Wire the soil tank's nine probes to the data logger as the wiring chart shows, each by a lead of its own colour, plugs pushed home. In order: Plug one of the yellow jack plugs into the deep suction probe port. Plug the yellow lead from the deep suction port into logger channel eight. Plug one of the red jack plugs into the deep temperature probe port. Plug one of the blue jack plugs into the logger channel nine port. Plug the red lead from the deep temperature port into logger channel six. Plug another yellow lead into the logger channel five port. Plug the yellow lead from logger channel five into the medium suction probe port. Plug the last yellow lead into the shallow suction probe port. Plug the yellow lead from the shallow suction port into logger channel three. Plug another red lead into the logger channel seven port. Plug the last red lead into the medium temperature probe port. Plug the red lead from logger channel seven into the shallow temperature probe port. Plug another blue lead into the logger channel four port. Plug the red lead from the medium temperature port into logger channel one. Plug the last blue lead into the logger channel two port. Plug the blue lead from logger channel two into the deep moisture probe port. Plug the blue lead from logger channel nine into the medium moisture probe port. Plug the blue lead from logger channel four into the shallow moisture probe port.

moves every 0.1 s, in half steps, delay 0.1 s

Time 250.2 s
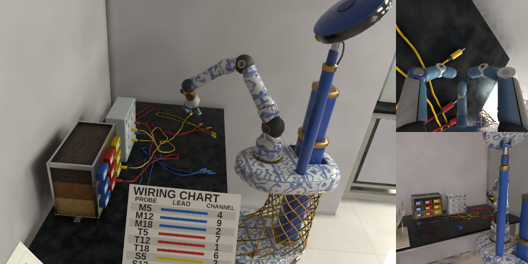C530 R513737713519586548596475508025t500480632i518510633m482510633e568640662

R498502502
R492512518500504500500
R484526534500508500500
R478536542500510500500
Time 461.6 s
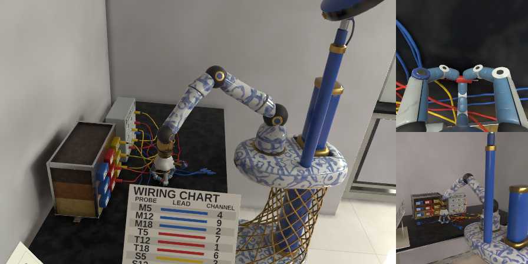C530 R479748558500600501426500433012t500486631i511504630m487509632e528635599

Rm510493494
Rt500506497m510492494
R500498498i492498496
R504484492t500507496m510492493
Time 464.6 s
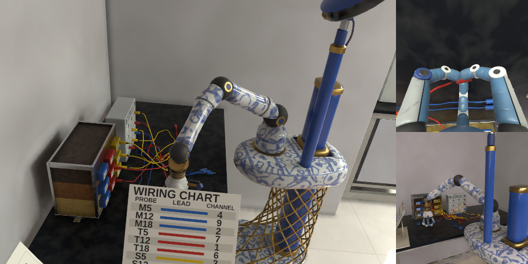C530 R495741513500600500432500427008t500489630i509499629m488511632e533637572

hold
Rt500504498i493504498m510490493
hold
Rt500503498i495505498m509490493
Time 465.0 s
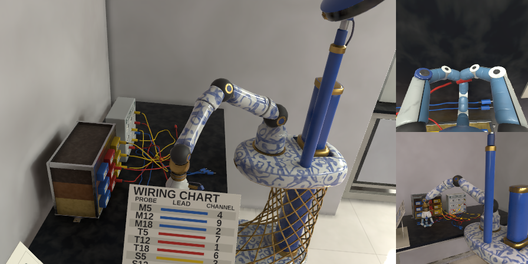C530 R495741511500600500432500427008t500489631i509499629m488511632e533638571

Rt500502499i495506499m508491494
Ri496507499m507491494
Ri496507500
Rt500501500
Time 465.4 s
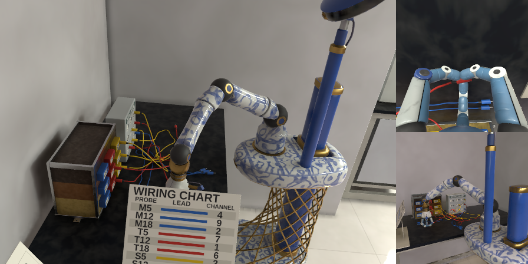C530 R495741511500600500432500427008t500489631i509500629m488511633e533638571

Rt500501499
hold
hold
hold
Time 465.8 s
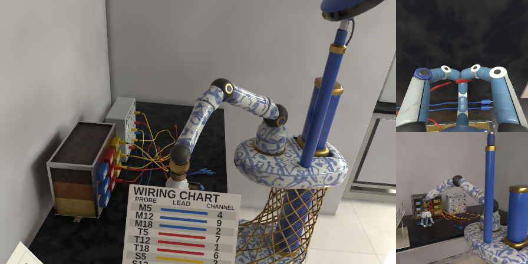C530 R495741511500600500432500427009t500488631i510501630m487510633e533638571

Rt500503498i494505498m510492493
hold
R498504512500506500500
R492510530500516500500
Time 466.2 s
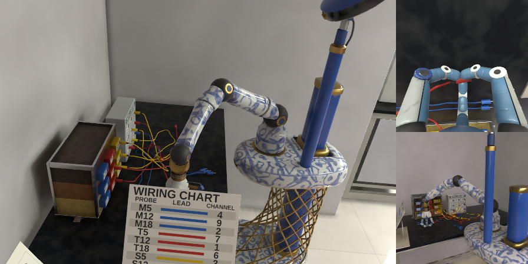C530 R495741511500600500432500427009t500489631i510501630m487510633e533638571

R488514546500522498500t500503499i494506498
R486514550500524500500
R486520544500522500500t500502499
R492528526500514500500i495504498
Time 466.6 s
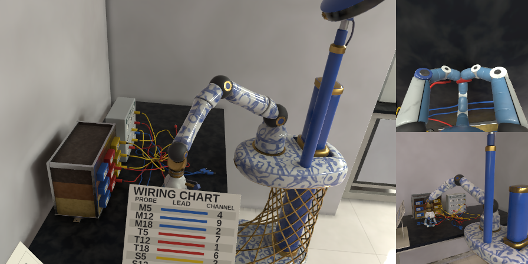C530 R493744520500600500421500439009t500489631i510501630m487510633e532636575

R496524512t500501499i498502499m505496497
Rt500500499i500501500m501500500
Rt500499500i501501500m499500500
R500500500t500498500i502501500m499500499
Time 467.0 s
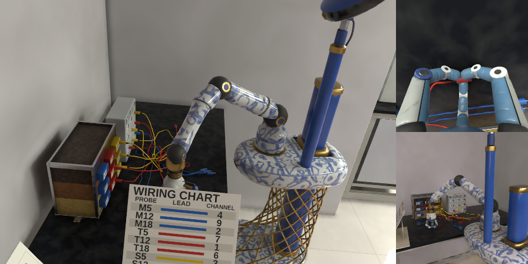C530 R492748523500600500418500442010t500488631i510501630m486511634e531637576

Rt500497500i502502500m498500499
Rt500496500i503502500m497501499
Rt500491501i508507502m493503500
Ri508507502m494501500
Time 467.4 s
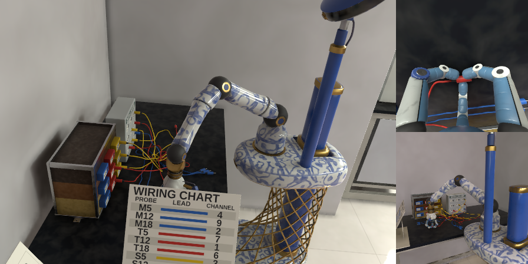C530 R492748523500600500418500442020t500483631i514504630m482513633e531637576

Ri506507502m497499500
Rm500498500
hold
Rt500502501i500501501
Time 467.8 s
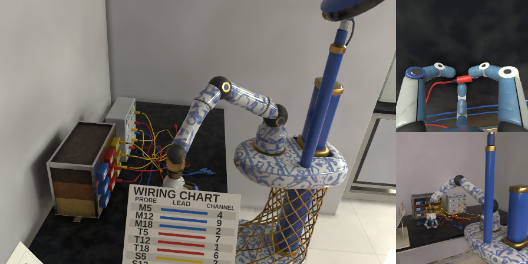C530 R492748523500600500419500442030t500478632i520511632m479512633e531637576

R500486502498502500500t500501500i499500500m501499499
R500462504496504500500t500503499i496498498m504498498e504480522
R496458510486512498500t500501500i498499500m502499500
R488474520472522498500t500502499i497498498m504498498
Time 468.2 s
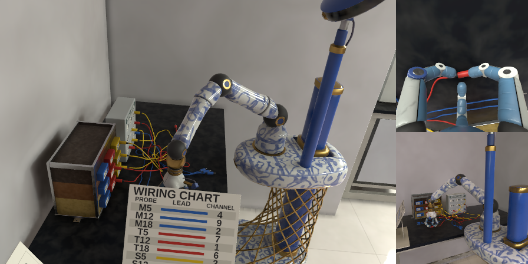C530 R492743523500600498417499444025t500480632i518510632m482510632e532635578

R482486528460530500500t500505497i493496496m507496496
R482488532454534502500t500499501i500500501m500500501
R484490530456534504500
R484492528460530506500t500497502
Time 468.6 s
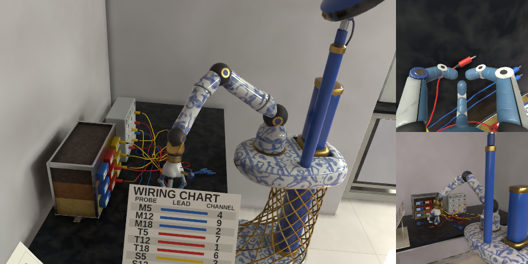C530 R487739529493594467406483470021t500480632i516509632m484509632e533629598

R488494522466524506500m498501501
R490496516474518506500i501501500
R494498510484512504500
hold
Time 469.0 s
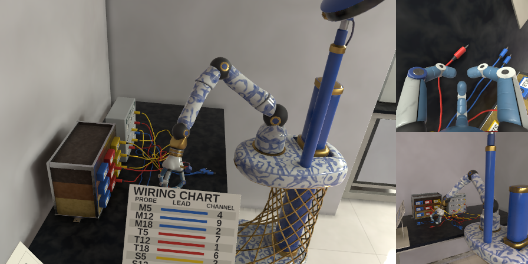C530 R485737532483586452404474488024t500480633i517510632m482510633e533628608

hold
hold
R508510480500494500500
R516520460500488500500
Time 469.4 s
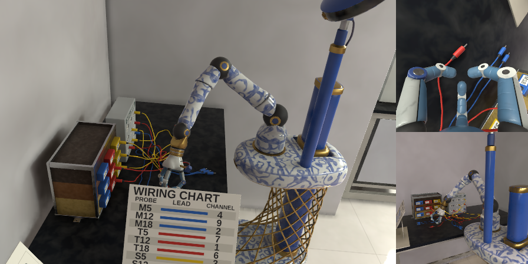C530 R485737532483586452404474488025t500480633i518510632m482510633e533628609

R520528450500484500500
R520530454500484500500
R512532472
R504530490t500503500i498499500m503499500
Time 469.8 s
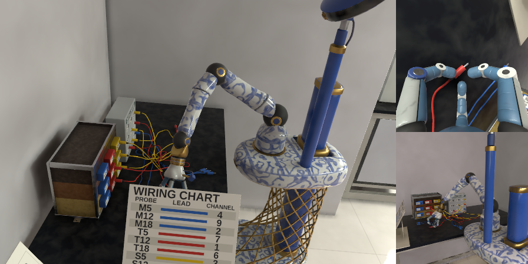C530 R489743522488586450406474478025t500480633i518510632m482510633e529633603

R500520500498500500500t500505500i496498500m505498500
R500512502t500504501i496498500m504497500
Rt500504501i496498500m504497500
R496512500t500499501i499500500m500499500
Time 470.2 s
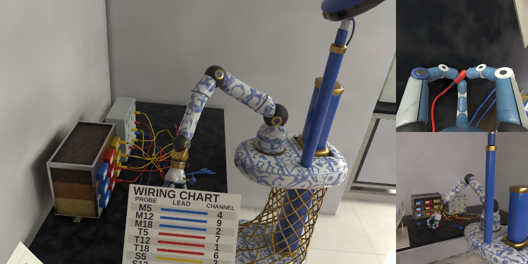C530 R489746521489586450406475478016t500484632i515509633m487508633e528636602

Rt500500499i497498498m502498498
Rt500501499i496497497m503498497
hold
hold
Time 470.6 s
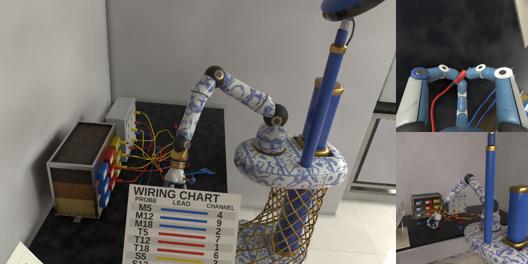C530 R489746521489586450406475478014t500485631i514508632m488507631e528636602

R498508502m502498499
R498504502i497499498m502499499
Rt500501500i499500500m501500500
Rt500499500i501500500m499500500
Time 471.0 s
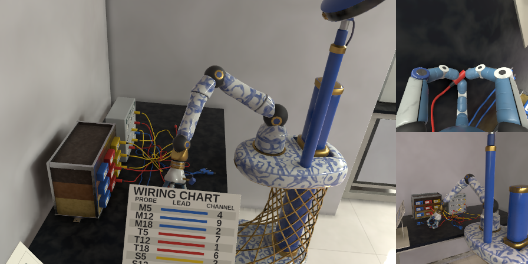C530 R489746521489586450406475478014t500485631i514508632m488508631e528636602

Rt500498500i501501500m499501500
Rt500497500i502501500m498501500
Rt500496501i503502500m497501500
Rt500496501i502501500
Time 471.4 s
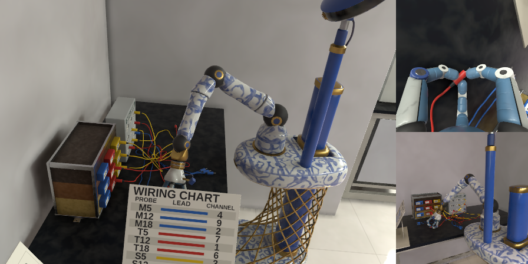C530 R489746521489586449406475478017t500484630i515509632m487509631e528636602

Rt500496501
Rt500495502m498501500
R502504504500502500500
R504504508500504500500t500495502
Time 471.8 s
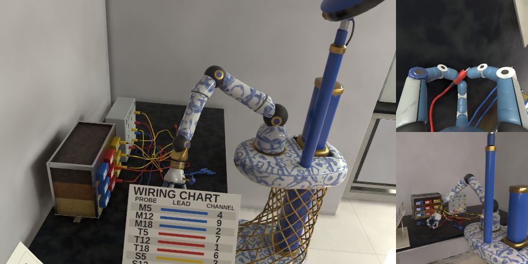C530 R489746521489586449406475479020t500483630i516509632m485509631e528636602

R506504506t500495502
R504506504t500499504i498499501m500499502
Rt500503503i496498500m502498501
R500508500i496498500m503498501
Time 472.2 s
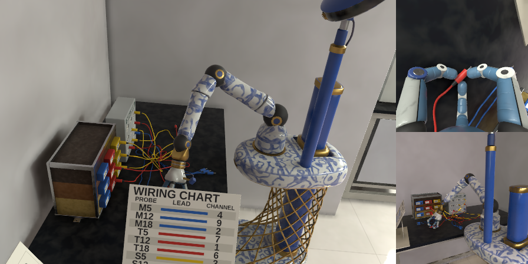C530 R490746522488586450405475480020t500482631i516509632m484510632e528635602

R498512500t500504501i501500500m504497500
Rt500499500i499500500m500499500
Rt500501499i496498498m502498498
R498512500i495498498m503498498
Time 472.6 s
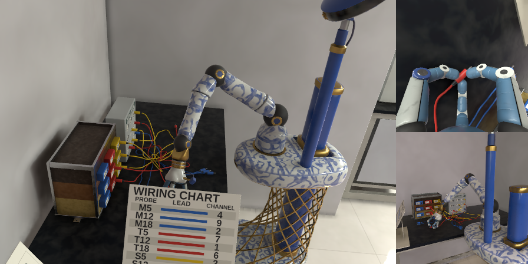C530 R490746522488586450405475480016t500485631i516508632m487508632e528635602

hold
Rm502498498
hold
hold
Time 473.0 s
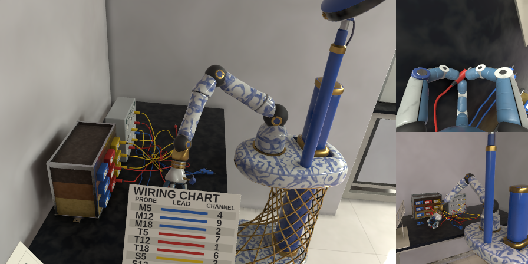C530 R490746522488586450405475480014t500486631i513508630m488508631e528635602

R498488504500502502500
R496462512500506502500i499499501
R490438526498516504500t500502499i498499500m501498499
R484430540496526504500t500501500i500500501m500499500
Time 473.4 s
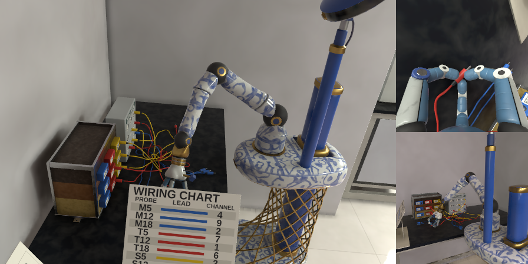C530 R488739525484585450405474486012t500485631i512507630m488508631e532629604

R478430542494534504500
R476430538492538504500
R474436530492540504500t500502499i499499500m502498499
R474444522494540504500
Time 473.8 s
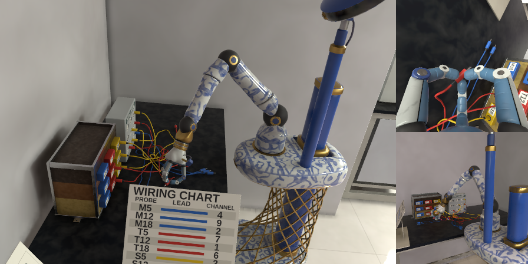C530 R483724533469582453405471513012t500485632i511507631m487508632e544616605

R472448514494542506500t500503499i498499499m503498499
R472450510494542506500i498499499m504497498
R472450510494542508500
R470448510494542508500t500503498
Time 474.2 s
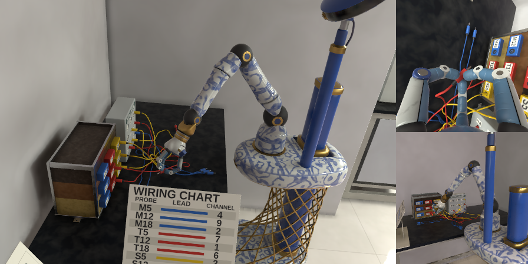C530 R477715536454580460413469539011t500486632i510506630m488508632e552609597

R468448510494542508500
R464450508496544508500t500504498m503496498
R454452504496548508500
R442452500498552508500
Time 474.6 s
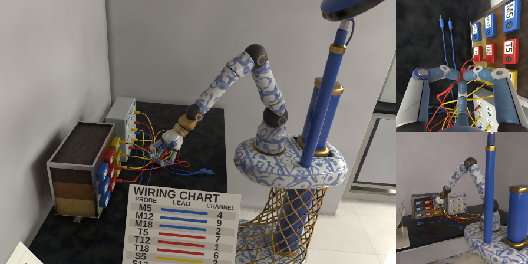C530 R470705539440576474431468565010t500486632i510505630m488508632e564604582

R424454494500556510500
R412460488502554510500
R412486486502540510500
R418514492502526508500
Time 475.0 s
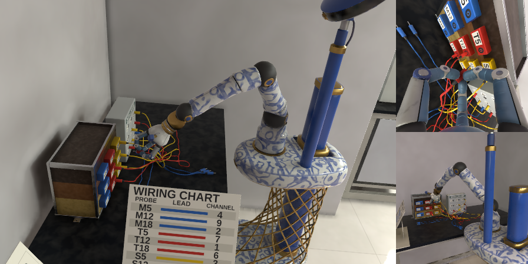C530 R453697539431572498462466586010t500486632i509505630m488508633e569613557

R434528498
R454530500
R476520502i500500501m503495497
Ri501501502
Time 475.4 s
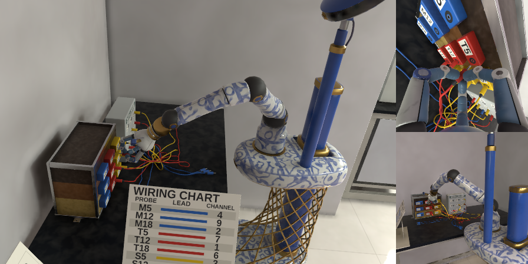C530 R440702539430571504470465588010t500486632i509505630m488508633e560625549

Rt500503498i502501502m502496498
hold
hold
hold
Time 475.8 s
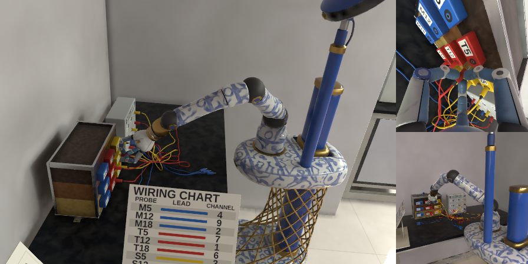C530 R440703539429571504469464588011t500486633i511506631m488508633e559626549

hold
hold
R488502498500500498500
R478502498500500496500
R480504502
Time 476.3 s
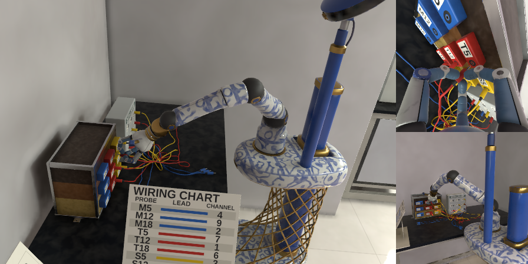C530 R438703538430572504469465588011t500486633i511506632m488508633e557628549

R488504504
R494506506
R494508504
R494502502
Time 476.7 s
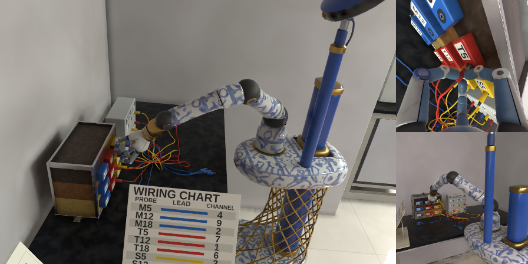C530 R436704539431572504469465588011t500486633i511506632m488508633e555629550

R496496500
R496496500
R496496500i499499499m503496497
Ri497499498
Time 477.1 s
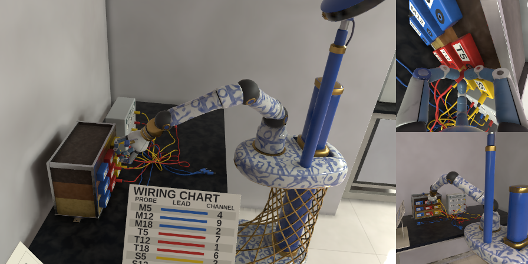C530 R435704539431572504469465588012t500486633i511506632m487507633e554629550

Rt500504497i497498498m504496497
Ri498499499
hold
Ri498499499m506495496
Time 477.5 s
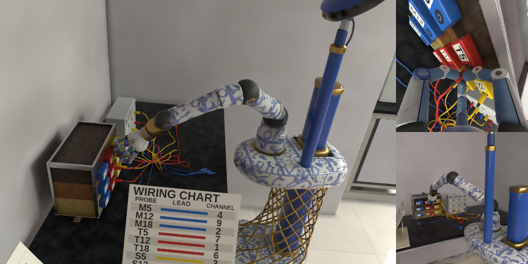C530 R435704539431572504469465588010t500486632i509505630m487507633e554629550

R498498500500500504500t500507495i495497496m509493493
R496496500500500508500t500510493i493496494m512492490
R496496498500500510500i494497496
R496496498500500512500i498499499
R494496500500500512500i500500502m512491490
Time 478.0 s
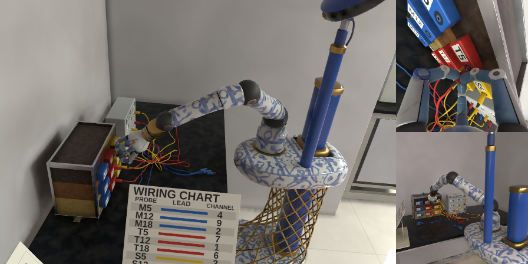C530 R435704539428569504470463588006t500487632i504502626m487507632e556629549

R494494500500500512500
R492496500500500512500
R494496498500500510500
R496496500500500508500
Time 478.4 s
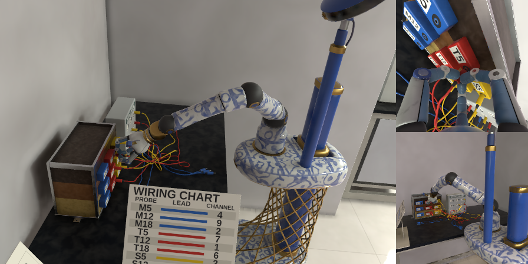C530 R434703539422563504473461588006t500487632i504503626m487507632e558630546

Rt500510492i501500502
R496498500
hold
Rt500508494m510493492
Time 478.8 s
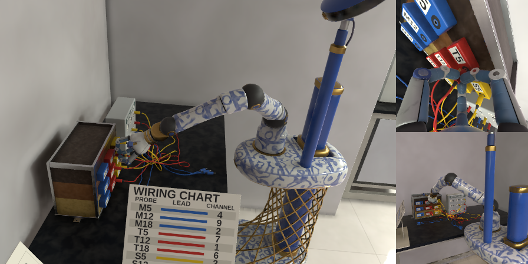C530 R434703539420560504475460588006t500487632i505503627m487507632e559631545

R498498502t500503498i500500501m503497498
R500500502t500499500i500500499m499500500
R500502500500500506500t500498500i501501499m499501500
R502504500500500512500t500498500i502501500m498501500
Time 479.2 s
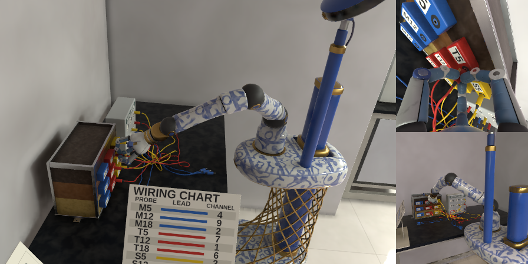C530 R434703539420560504475460588008t500486632i505503627m487508633e559631545

R504506500502500516500t500497500i503502500m498501500
R502504500502500518500t500497500i503502501m496501500
R502504498500500518500i502501500m498501500
R502506498500500516500i504502502
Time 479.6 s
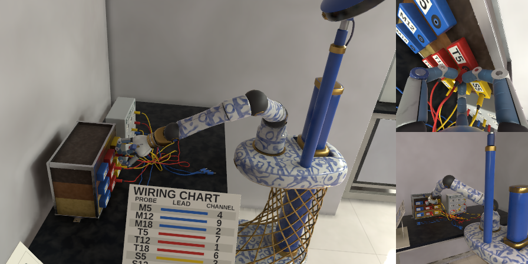C530 R434703539414550505480456588014t500482632i508505627m484509633e562635540

R502506498500500516500i505503503
R502504500500500516500i505503503m501500500
R504504500500500516500
R504504500502500516500i502501502
